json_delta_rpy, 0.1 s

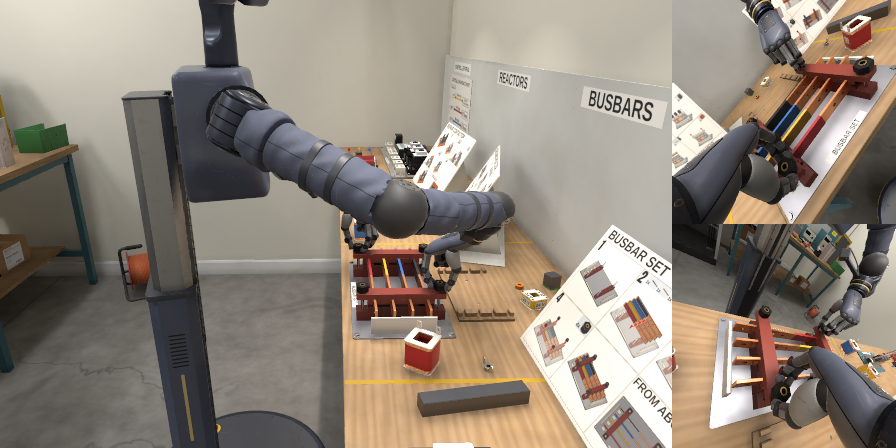R 483 -232 941, 0 -1 -100, -64 77 0, 22, tips 15 28 124, 24 64 126, 7 66 125, -10 40 61, -21 40 55. L 365 24 941, 0 1 -100, -82 58 0, 20, tips 17 -29 124, 24 -64 125, 6 -64 125, -10 -40 62, -21 -39 56. Base. Camera 22 -1133 1464, 22 91 -36, 97 -24 -1

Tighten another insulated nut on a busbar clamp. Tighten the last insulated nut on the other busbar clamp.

{"right": {"position": {"x": 0.3, "y": -0.4, "z": -0.2}, "rotation": {"roll": -0.1, "pitch": 0.1, "yaw": -11.4}, "grip": 0.07, "thumb": {"thumb_x": 0.0, "thumb_y": 1.0, "thumb_z": 0.0}, "middle": {"middle_x": -0.4, "middle_y": -1.0, "middle_z": -0.5}}, "left": {"position": {"x": -0.6, "y": 0.1, "z": -0.4}, "rotation": {"roll": 0.1, "pitch": 0.0, "yaw": -11.1}, "grip": 0.05, "ring": {"ring_x": 0.0, "ring_y": 0.0, "ring_z": -1.3}}}
